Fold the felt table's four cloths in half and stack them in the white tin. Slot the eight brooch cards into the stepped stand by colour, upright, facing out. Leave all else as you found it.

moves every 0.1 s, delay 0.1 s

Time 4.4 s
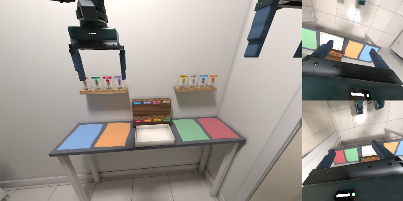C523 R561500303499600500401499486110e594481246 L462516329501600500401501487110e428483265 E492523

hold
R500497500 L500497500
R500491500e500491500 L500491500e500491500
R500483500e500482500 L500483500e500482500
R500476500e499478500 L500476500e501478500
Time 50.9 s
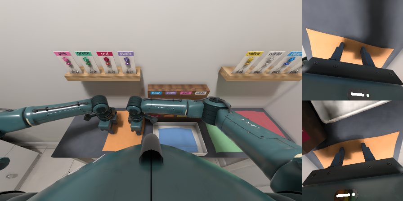C548 R481636315500600500495500400050e555574303 L444636317499600499505501600050e382562280 E500548

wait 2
R500503500500500500490 L500503500500500500492
R500503500500500500490
R500503500500500500490
R500503500500500500504 L500503500501500499503
hold
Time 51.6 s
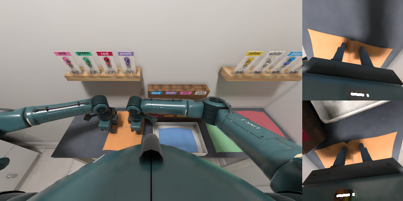C548 R481636315500600500494500400036e555574303 L444636317499600499505501600042e382562280 E500548

hold
hold
hold
hold
hold
hold
hold
hold
R500504499
hold
R500503499
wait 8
R500504499
hold
R500503499
hold
hold
hold
hold
hold
hold
R500504499
hold
R500503499
hold
hold
hold
hold
hold
R500504499
hold
R500503499
hold
hold
hold
hold
hold
R500504499
R500504499500500500493 L499503499500500500492
hold
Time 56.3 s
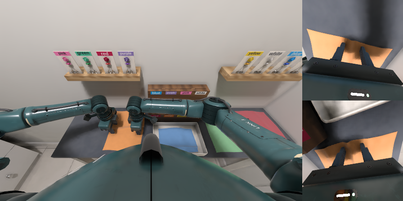C548 R481636315500600500494500400044e555574303 L444636317500600500505500600045e382562280 E500548

R501503500 L500503500500500500500
L500503501500500500503
R501503501500500500496 L500504501500500500496
hold
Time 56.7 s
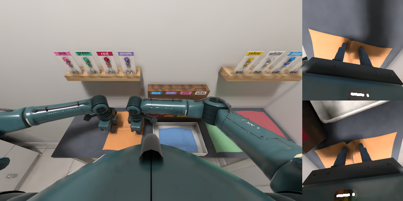C548 R481636315500600500495500400038e555574303 L444636317500600500505500600040e382562280 E500548

R500504500 L499503500
hold
R501504500500500500494 L499503500500500500494
hold
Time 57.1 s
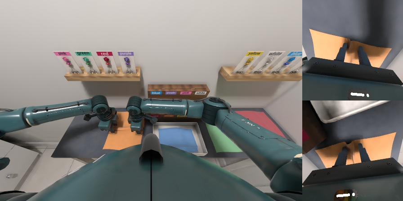C548 R481636315500600500495500400034e555574303 L444636317500600499505501600034e382562280 E500548

R501503501
hold
R501504501500500500495 L500503501500500500495
hold
hold
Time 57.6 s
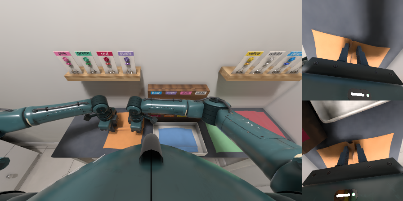C548 R481636315500600500495500400024e556574303 L444636317499600499505501600023e382562280 E500548

hold
R501503500500500500494 L500504500500500500495
L500503500
R500504501
hold
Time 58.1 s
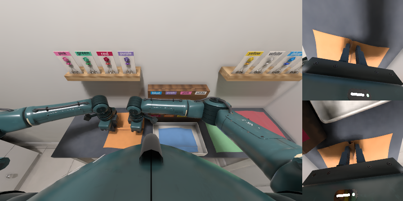C548 R481636315500600500495500400018e556574303 L444636317499600499505501600019e382562280 E500548

R501503501500501499495 L499503500500500499494
hold
R500504500500500500500 L499504500
hold
R501503500500500500495 L499503500500500500496
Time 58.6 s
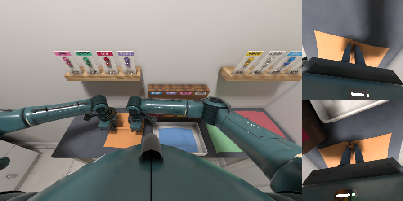C548 R481636315500600500494500400014e555574303 L444636317500600500505500600013e382562280 E500548

hold
R501504501
hold
R501504500500500500497 L499504500500500500497
R501503500
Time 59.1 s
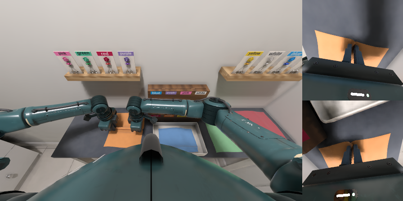C548 R481636315500600500494500400008e555574303 L444636317500600500505500600009e382562280 E500548

R501503500500500500505 L499503500500500500504
R501504500
R501504500499500499495 L499503500499500500495
hold
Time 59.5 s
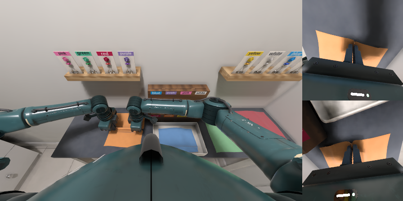C548 R481636315499600500494500400005e556575303 L444636317500600500506500600004e382562280 E500548

L499504500
R501504500500500500500
hold
R501503500 L499503500
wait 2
R501500500 L499499500
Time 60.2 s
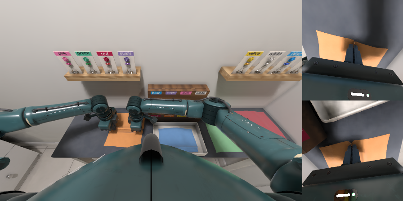C548 R481636315500600500495500400002e555574303 L444636317500600499506501600002e382562280 E500548

R501495500 L499495499
R501488500 L499488500
R501482500 L500482500501499501500
R501479500 L500478500
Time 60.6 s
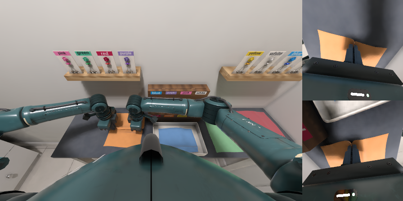C548 R481633315500600500494500400002e556573303 L444634316500600499506501600002e381561279 E500548

R500477500 L499476499
R500475500 L499475499
R500475500 L500475499
R501476500500499500500 L500474500
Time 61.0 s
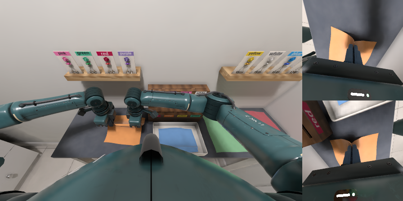C548 R481623315500600500495500400002e556569305 L444623316500600500505500600002e380557279 E500548

R501476500 L501475499
R502475500 L501475499500499500500
R502474499500499499500 L501475498
R502475499 L502475498500499500500
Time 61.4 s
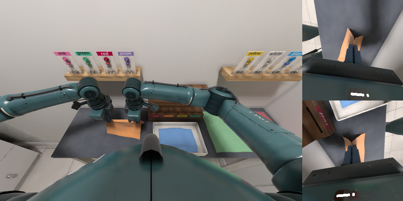C548 R482612315500600500496500400002e556565307 L445612316500600500504500600002e379553280 E500548

R503476499e501484505 L503476497
R505476499500499500500e505479506 L505476497500499501500
R508477499e509476506 L508477497
R514481499500499500500e514481504 L514482498499499500500
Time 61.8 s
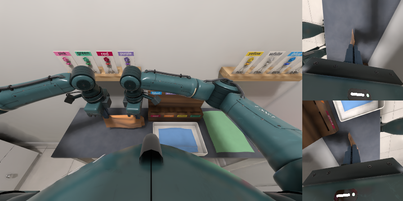C548 R483601314500600500497500400002e557558310 L446601315500600501503499600002e379549281 E500548

R520487500e520485502 L519488499e513494516
R524493500e524486500 L523494501500499500500
R526498501e525490498 L525497501
R526500501 L526500501
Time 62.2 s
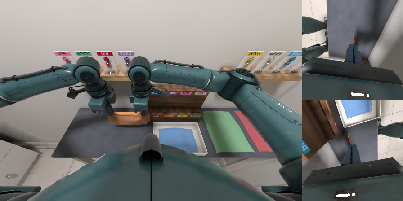C548 R491595314500600500498500400002e566550310 L454595314500600500501500600002e385547288 E500548

R526500501 L526501501
R526500501 L525500500
R526500501500499499500 L525500500
R526500501 L525500501
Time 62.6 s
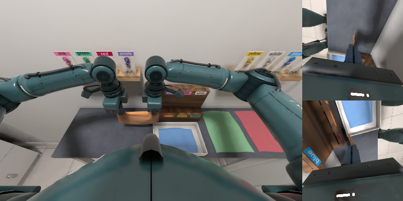C548 R502595314500600500498500400002e577550308 L466595315499600500501500600002e394548296 E500548

R525500501 L525500501
R525500501 L525500501
R526500500 L525501501
R527501501 L526500501
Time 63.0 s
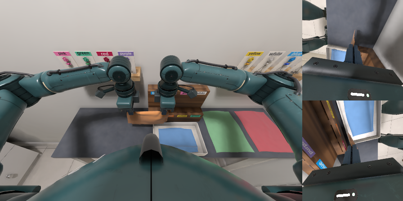C548 R514594315500600500499500400002e588550304 L477595315499600500501500600002e404549302 E500548

R526501501 L526500500500499500500
R526500501 L525500500
R526500501500499500500 L525500501
R526500501 L525500501
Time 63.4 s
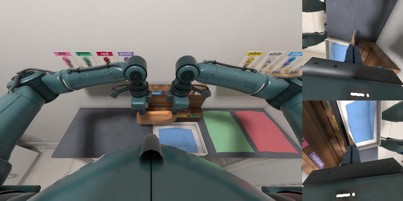C548 R525595315500600500499500400002e598549298 L488595315499600500501500600002e415549307 E500548

R526500501 L525500501
R525500501 L525500501
R526500501 L525501501
R526502501 L525502502
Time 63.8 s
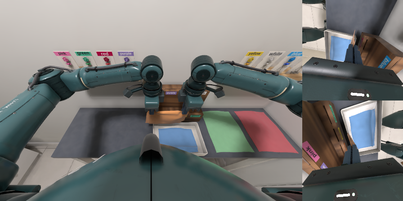C548 R536595316500600500499500400002e607549291 L500595316499600500501500600002e426550310 E500548

R525504502 L525504503
R523508503 L523508503
R520512503 L519513503
R513516502e507501491 L512516503e509505499
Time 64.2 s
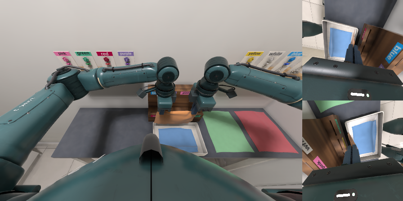C548 R547597316500600500499500400002e615549283 L511597317499600500500500600002e437550311 E500548

R506518502 L505518502500499499500e503505499
R501514501 L500515501
R500510500 L499511501500500500500
R500506500
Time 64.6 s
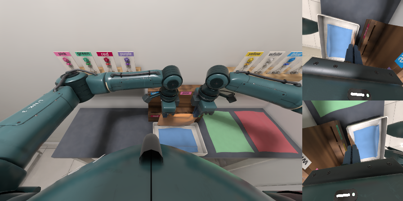C548 R551604317500600500499500400002e617550280 L514604317500600500500500600002e440553311 E500548

L500502500
hold
hold
hold
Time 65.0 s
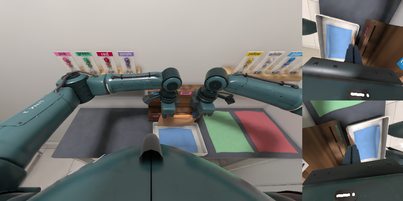C548 R551605317500600500499500400002e617551280 L514606318500600500500500600002e440554311 E500548

hold
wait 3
R500502499 L499501499
R500504498 L499503497
R500506496501500499500 L500506495501500500500
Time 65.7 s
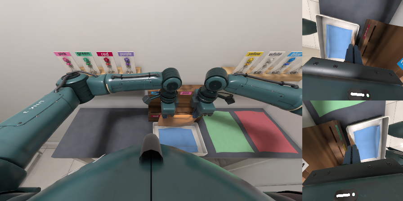C548 R551605317500600500499500400002e617551280 L514606317500600500500500600002e439554311 E500548

R500508494502500499500 L500508494
R500509492502500500500 L500509493502500500500
R500510491502500500500 L499509491503500500500
R501509490503500500500 L499508489503500500500
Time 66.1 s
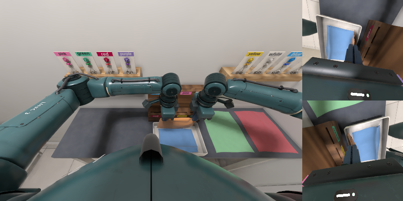C548 R550609314500600502500502400002e617552279 L514609315500600502500498600002e439555310 E500548

R500508489503500500500 L500508488502500500500
R500508489503500500500 L500508489502500500500
R501508489503500500500 L500508489503500500500
R501508489503500500500 L500508489503500500500
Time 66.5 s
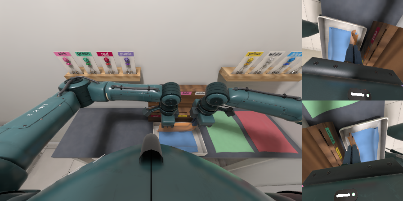C548 R550612310500600507499507400002e619553276 L514613310500600506500494600002e439558310 E500548

R500509489 L500509489503500500500
R500509490502500499500 L500509490
R500509490503500500500 L500509489502500500500
R501509489503500500500 L499509489503500500500
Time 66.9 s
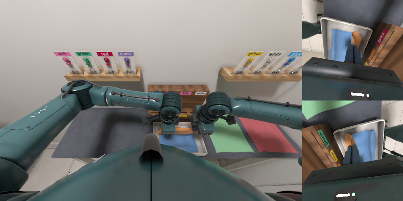C548 R550616305501599510499510401002e620555273 L514616305500599510500490599002e439560309 E500548

R501510490503500500500 L499509490503500500500
R500510491 L500510491502500500500
R500510490502500500500 L500510490502500500500
R501510490 L500510490502500500500
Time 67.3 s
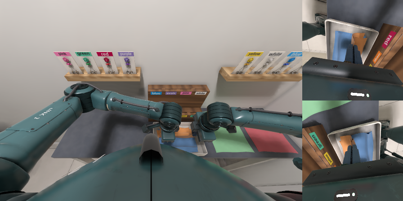C548 R550621301500599514500514401002e622557270 L514621301500599514500486599002e440563308 E500548

R501510491502500499500 L500510490502500500500
R500510491503500499500 L500510491502500500500
R500510491 L499510491502500500500
R500511491502500500500 L499511491
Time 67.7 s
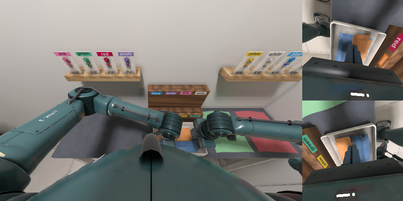C548 R550625296501598517500517402002e622559268 L514625296500598517501483598002e442565307 E500548

R500511491502500500500 L500511491502500500500
R501510492 L500510492
R501508493501500500500 L500508494
R501506495501500500500 L500506495501500501500
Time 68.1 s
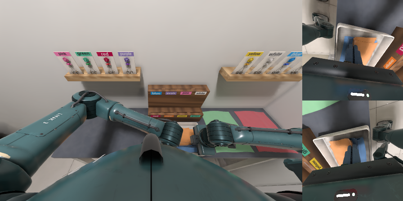C548 R550630293500598520500520402002e622561266 L514630292501598520501480598002e443568306 E500548

R500504497 L499505496
R500503498
hold
hold
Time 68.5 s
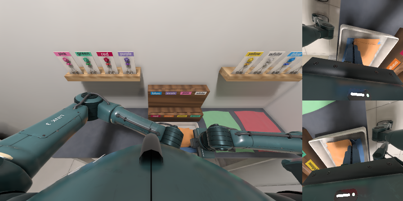C548 R550632291500598520500520402002e623562265 L514632291500598520501480598002e444570306 E500548

L500500500
L500500500500499500524
hold
hold
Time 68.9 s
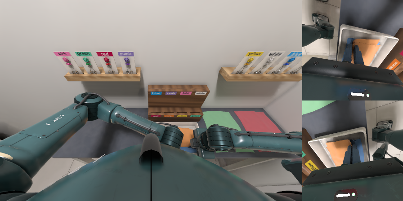C548 R551632291500598520500520402002e623562265 L514632291500598520500480598012e444570306 E500548

hold
hold
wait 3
L500497500
L500495500498501500500
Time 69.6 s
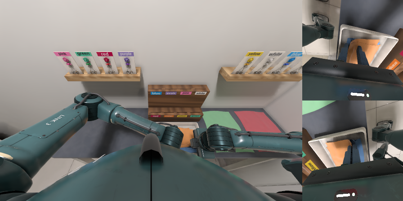C548 R551632291500598520500520402002e623562265 L514632291500598520500480598026e444570306 E500548

L500492501496501500500
L500490502495500499506e497491504
L500491506495500499500e495492504
L501494511495500500511
